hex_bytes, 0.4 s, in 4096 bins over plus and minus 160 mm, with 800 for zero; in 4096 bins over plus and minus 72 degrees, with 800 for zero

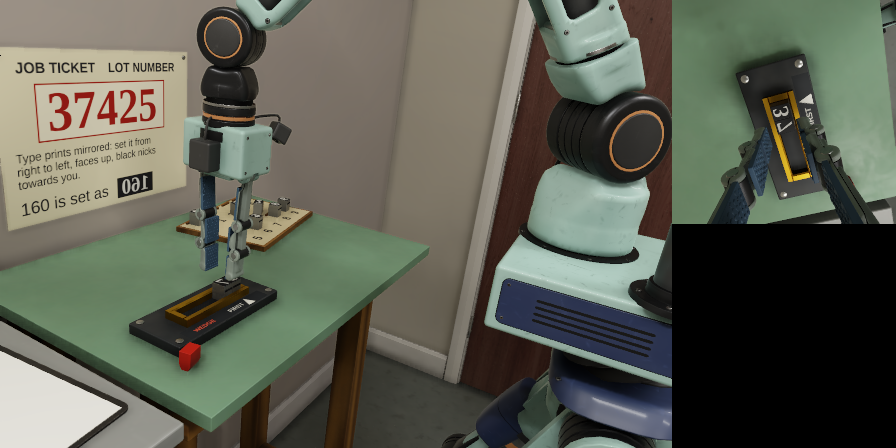R -123 301 668, -1 100 0, 86 1 -51, 32. Base. Camera 377, 3 33 94, 99 -10 0

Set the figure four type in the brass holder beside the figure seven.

AFC5F97CC804806910C57800800800
